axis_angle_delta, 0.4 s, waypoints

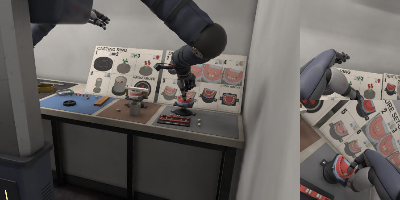R 461 -395 91, 7 -19 -98, 100 4 6, 7, tips 15 31 124, 15 62 125, 7 43 74, -10 41 65, -22 39 59. L 561 36 395, 39 -74 -55, -92 -26 -29, 96, tips 15 12 123, 21 -106 124, 4 -106 125, -13 -107 122, -28 -104 102. Base. Camera -594 -497 410, 92 23 -31, 25 -97 3

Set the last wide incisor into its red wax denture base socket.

right position: -3.3 1.2 1.8; rotation: 0.11 0.65 -0.75 1.3; gripper: 0.7; thumb: 0.0 0.0 0.0; index: 0.0 0.0 0.0; middle: 0.0 0.0 0.0; ring: 0.0 0.0 0.0; little: 0.0 0.0 0.0
left position: 0.0 0.0 0.0
base: 0.0 0.0 0.0
